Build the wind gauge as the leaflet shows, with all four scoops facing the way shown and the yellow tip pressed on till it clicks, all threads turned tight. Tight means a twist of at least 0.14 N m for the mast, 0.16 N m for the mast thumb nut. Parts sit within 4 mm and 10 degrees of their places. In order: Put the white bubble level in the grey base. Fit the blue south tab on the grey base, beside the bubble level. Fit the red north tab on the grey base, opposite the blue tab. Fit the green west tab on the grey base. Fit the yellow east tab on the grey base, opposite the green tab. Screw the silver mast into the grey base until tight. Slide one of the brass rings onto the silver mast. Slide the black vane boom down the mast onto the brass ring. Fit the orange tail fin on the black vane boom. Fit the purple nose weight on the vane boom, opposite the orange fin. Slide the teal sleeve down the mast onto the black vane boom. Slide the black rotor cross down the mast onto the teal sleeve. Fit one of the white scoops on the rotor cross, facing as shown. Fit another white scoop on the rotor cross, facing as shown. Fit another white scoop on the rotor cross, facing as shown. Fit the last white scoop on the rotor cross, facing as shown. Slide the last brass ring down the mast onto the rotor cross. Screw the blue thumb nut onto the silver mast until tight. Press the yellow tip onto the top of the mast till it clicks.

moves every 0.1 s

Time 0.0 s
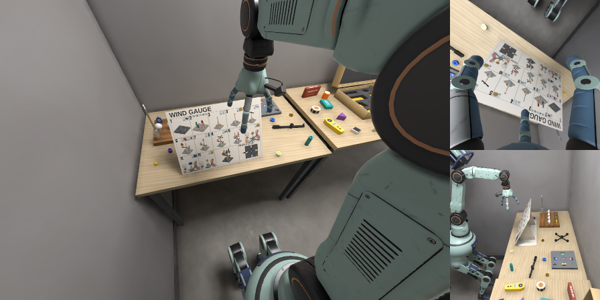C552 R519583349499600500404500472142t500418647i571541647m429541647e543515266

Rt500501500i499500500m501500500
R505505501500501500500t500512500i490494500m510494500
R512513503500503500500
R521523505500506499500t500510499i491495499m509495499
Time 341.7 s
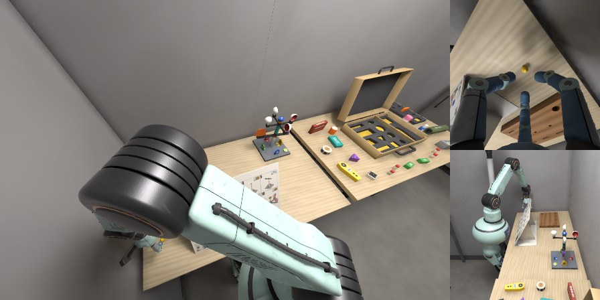C552 R431678271500600501443499582038t500473646i524513647m477513646e480544266

R500521496499498500500
R500512499
R501505501
hold
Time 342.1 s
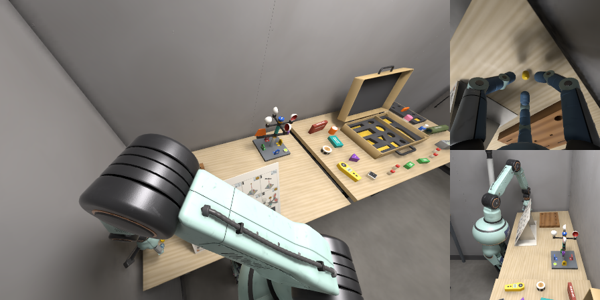C552 R431684270500600500441500581038t500473646i524513647m477513646e476548266

hold
hold
hold
R499509501500500501500t500502499i497499499m502499499
R499517502t500508498i489494496m511494496
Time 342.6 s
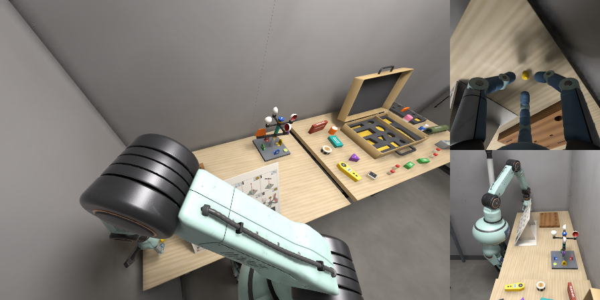C552 R430684270500600500441500581038t500473646i523513646m477513646e476549266

R500518501t500502500i496498499m503498499
R500514500t500509497i489493495m511494495
R500508500t500501500i499499500m500500501
Rt500508497i491495496m509495496
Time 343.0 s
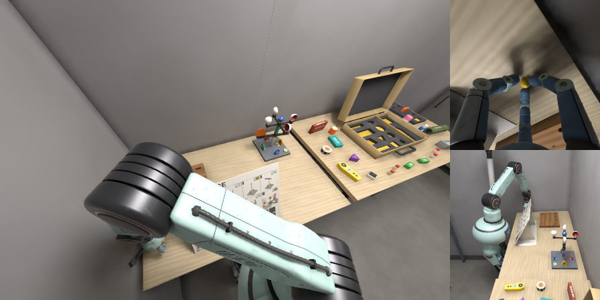C552 R430692271500600500441500581017t500481644i513508643m487508643e473554267

Rt500498501i502501502m498501502
Rt500495503i507504504m493504504
Rt500497502i503502503m497502503
Rt500508497i490495495m510494495
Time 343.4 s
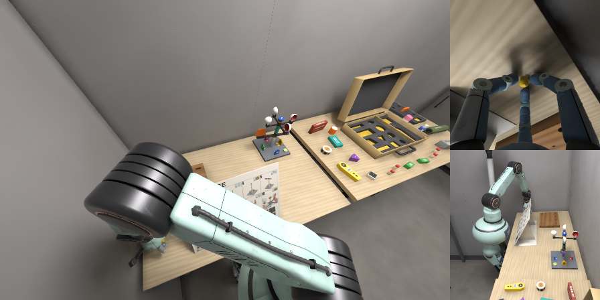C552 R430692271499600500441500581025t500478646i517510646m483510646e473554267

Rt500503501i498499501m503498501
Rt500502502i499500502m501500502
Rt500501500i499499500m501499500
Rt500513494i484491491m515491491
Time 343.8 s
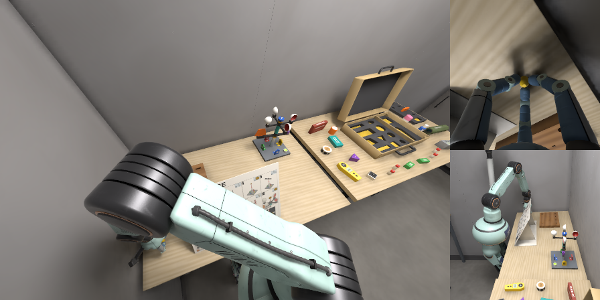C552 R430692271499600500441500581015t500483646i513508646m487507646e473554267

Rt500520489i476486483m524486483
Rt500519490m523487484
hold
hold
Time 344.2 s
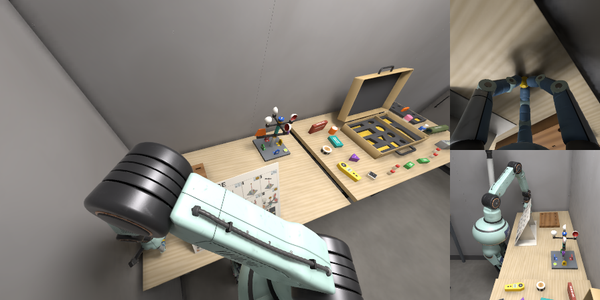C552 R430692271499600500441500581010t500485645i510506644m490506644e473554267

hold
hold
R500501500
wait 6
R500489502
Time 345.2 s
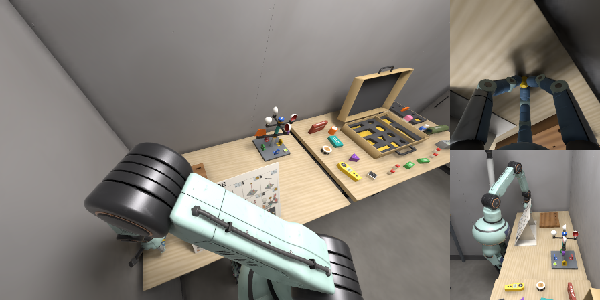C552 R430692271499600500441500581010t500485645i510506644m490506644e473554267

R500477506
R502467518501503500500
R504463531502507499500
R507463542502509499500
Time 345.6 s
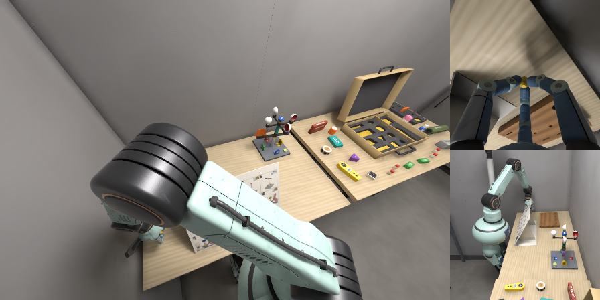C552 R431679279500600501445499584010t500485645i510506644m490506644e480545270

R510466549502511499500
R514469552501513498500
R517472553501513498500
R521474551501513499500t500519489i479486485m521487485
